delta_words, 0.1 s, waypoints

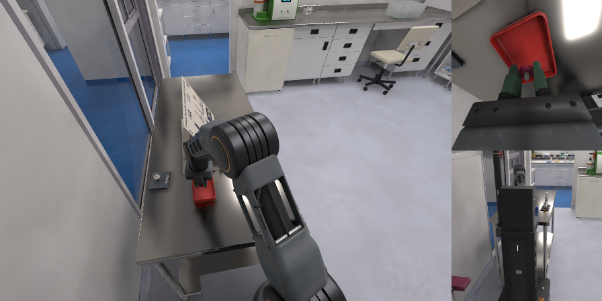R -97 659 479, 0 100 0, 100 0 -4, 23. Base. Head -10 45. Camera 720, 0 71 71, 100 0 0

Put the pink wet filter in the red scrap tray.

R right 4 down 29 away 2 ccw 1 close 23 B500500500 E496498
